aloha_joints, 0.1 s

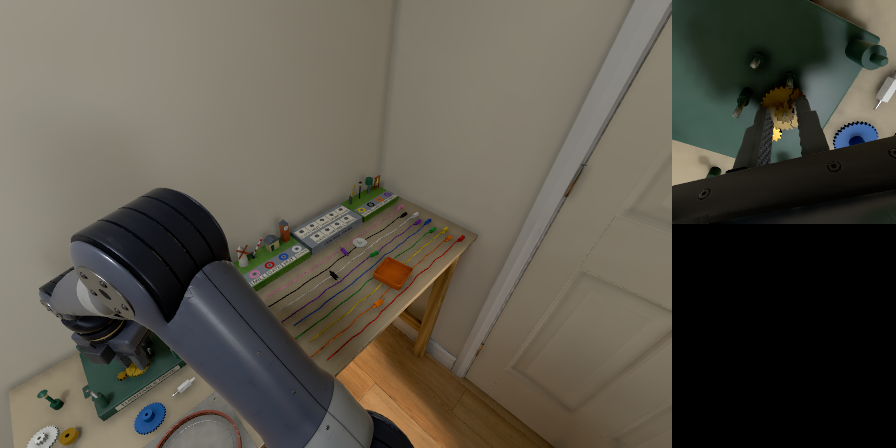R joints -24 41 79 0 60 72, 509 203 825, 0 0 -100, -74 -67 0, 23. Torso joints 390. Base. Camera 6 97 1428, 59 -52 -62, -66 -75 0
[-0.423, 0.708, 1.379, 0.001, 1.052, 1.257, 0.21, 0.390, 0.000, 0.000, 0.000]

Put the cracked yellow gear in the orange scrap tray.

[-0.423, 0.708, 1.379, 0.001, 1.052, 1.257, 0.00, 0.390, 0.000, 0.000, 0.000]
